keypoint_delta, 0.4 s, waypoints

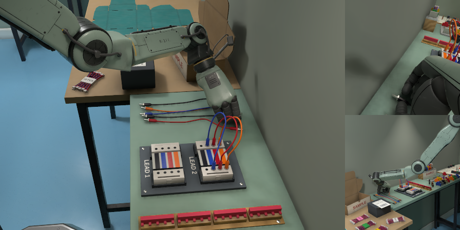R 190 631 768, 41 91 6, 16 0 -99, 6, tips 22 38 129, 24 75 131, 8 52 90, -13 49 80. Base. Camera 633, 0 64 77, 100 -1 0

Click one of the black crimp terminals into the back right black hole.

R500500500501501494499501506t500505500i501491500m500500500r500500500 B500500500
